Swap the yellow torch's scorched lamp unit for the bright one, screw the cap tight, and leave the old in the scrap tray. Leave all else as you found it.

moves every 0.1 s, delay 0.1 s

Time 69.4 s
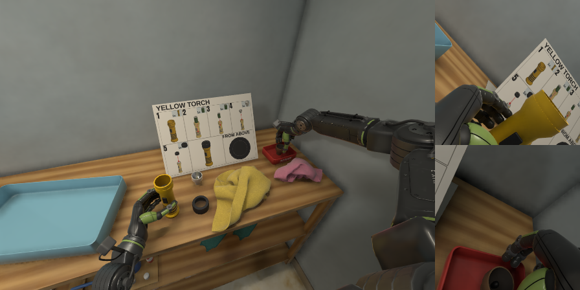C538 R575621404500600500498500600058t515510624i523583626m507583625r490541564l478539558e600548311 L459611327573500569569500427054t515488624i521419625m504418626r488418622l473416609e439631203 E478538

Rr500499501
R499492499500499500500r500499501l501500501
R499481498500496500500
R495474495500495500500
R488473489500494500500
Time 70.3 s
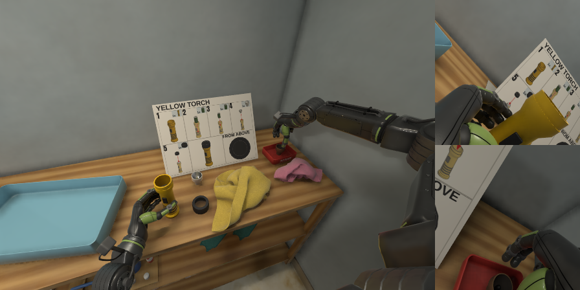C538 R566608397500600500485500599058t515510624i523583626m507583625r490540566l479539559e605545306 L459611327573500569569500427054t515488624i521419625m504418626r488418622l473416609e439631203 E478538

R460484471500490500500
R458488473500490500500
R455492475499490500500
R453495476499490500500e490492509
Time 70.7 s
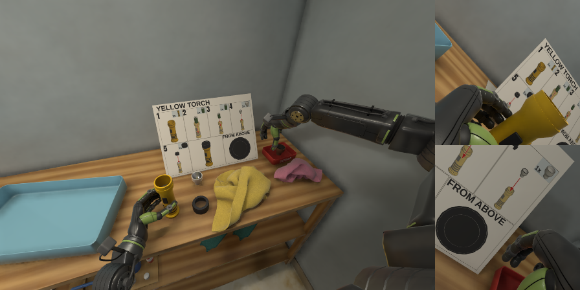C538 R549602384500600501470499595058t515510624i523583626m507583625r490540566l479539559e606544304 L459611327573500569569500427054t515488624i521419625m504418626r488418622l473416609e439631203 E478538

R453498478500491500500
R453498479500491500500
R453499479499490500500
R452500479500490500500
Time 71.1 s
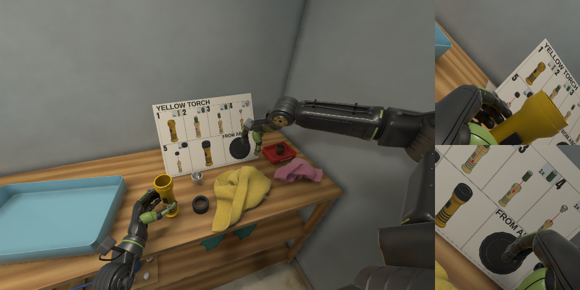C538 R529600375500600500457500590058t515510624i523583626m507583625r490540566l479539559e601541309 L459611327573500569569500427054t515488624i521419625m504418626r488418622l473416609e439631203 E478538

R452502480500490500500e477493517
R452503481500490500500e473493518
R452506482500490500500e471496518
R451510484500490501500e468499518
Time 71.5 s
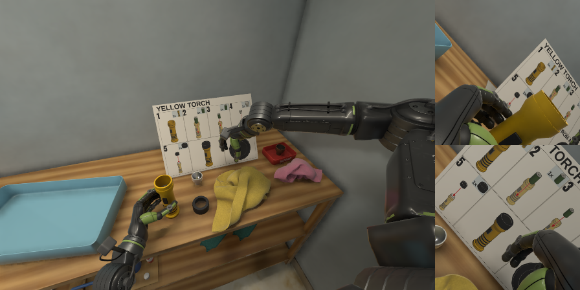C538 R509602367501600500444500583058t515510624i523583626m507583625r490540566l479539559e591538316 L459611327573500569569500427054t515488624i521419625m504418626r488418622l473416609e439631203 E478538

R452513486500491501500e467501517
R454515488500491500500e465503516
R460514490500492500500
R469510492500494501500
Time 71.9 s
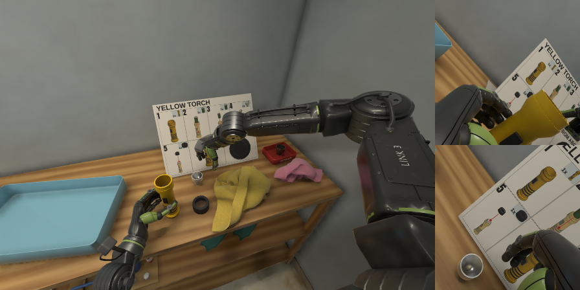C538 R488607361501600500433501574058t515510624i523583626m507583625r490540566l479539559e576538324 L460611327573500569569500427054t515488624i521419625m504418626r488418622l473416609e440631203 E478538

R482506494500496501500
R493502497
hold
hold
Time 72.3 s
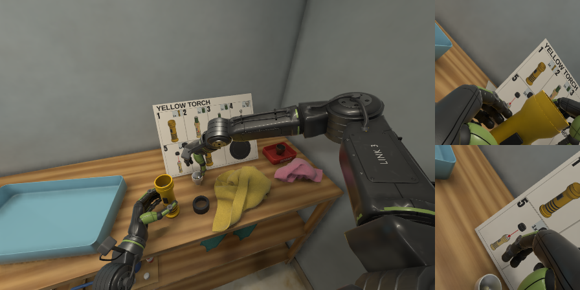C538 R480611358500600500428500569058t515510624i523583626m507583625r490540566l479539559e569540326 L460611327573500569569500427054t515488624i521419625m504418626r488418622l473416609e440631203 E478538

hold
hold
hold
R500499500
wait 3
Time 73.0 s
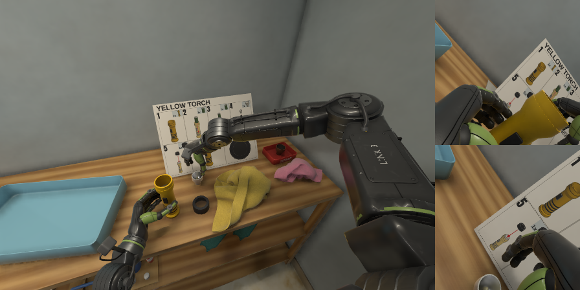C538 R480611359500600500428500569058t515510624i523583626m507583625r490540566l479539559e569541326 L460611327573500569569500427054t515488624i521419625m504418626r488418622l473416609e440631203 E478538

R500509501t500503500i500499500m500499500
R501518503t500508500i500497500m500496500r500500498l500500499
R501521503t500502500i500499500m500499500r499500500l500499500
R500518501t500506500i500496500m500496500r500500499l500500499
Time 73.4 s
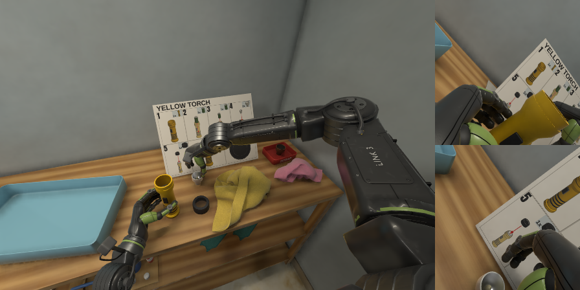C538 R480616360500600499428500569052t516514625i523581626m507581625r490540565l479539559e569543327 L460611327573500569569500427054t515488624i521419625m504418626r488418622l473416609e440631203 E478538

R500516499t500501500i500499500m500499500r500500501l500500501
R500512499t500507499i500496499m500496499r500500499l500500499e497503501
R500507499t499498500i501500500m500499500r500500501l500500501e496500501
Re500500500
